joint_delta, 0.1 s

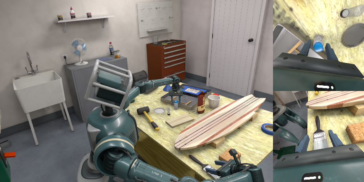R joints 75 31 -77 47 -43 101 -101, 522 -159 44, -43 77 -47, 87 49 0, 66. L joints 98 58 -98 51 -86 92 -111, 528 535 58, 0 -1 -100, -97 25 -1, 49. Torso joints 259. Base. Camera 138 -838 794, 4 92 -39, 99 -8 -8

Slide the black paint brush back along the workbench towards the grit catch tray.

R483501499498494489487500 L500500500499500500500502 B500500500
